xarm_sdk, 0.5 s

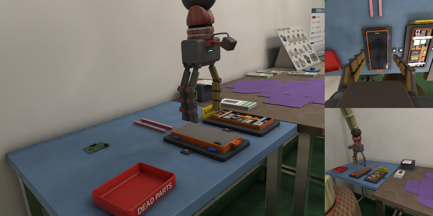R 380 344 890, 0 -1 -100, 37 -93 0, 93. Base. Camera -174 650 1088, 91 -32 -28, -35 -93 -8
arm.set_servo_cartesian([379.7, 344.1, 890.3, 179.7, 0.2, 22.0])
arm.set_gripper_position(599)
base.move(0.0, 0.0, 0.0)

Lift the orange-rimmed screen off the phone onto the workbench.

arm.set_servo_cartesian([377.8, 344.8, 864.4, 179.9, 0.0, 22.0])
base.move(-0.1, 0.0, 0.0)
